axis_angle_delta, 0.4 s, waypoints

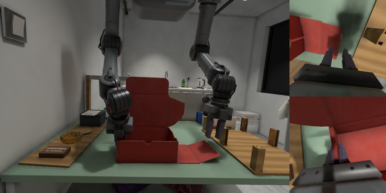R 240 -180 833, -44 -1 -90, 2 100 -2, 14. L 265 196 880, 0 -9 -100, 2 100 -9, 32. Base. Camera 833 -132 1100, -99 7 -12, 7 100 4

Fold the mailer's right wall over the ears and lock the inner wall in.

right position: -0.3 0.0 -0.5; rotation: 0.06 0.99 -0.16 1.6; gripper: 0.9
left position: 0.0 1.0 -0.2; rotation: 0.83 0.09 0.56 0.1; gripper: 0.0
base: 0.0 0.0 0.0
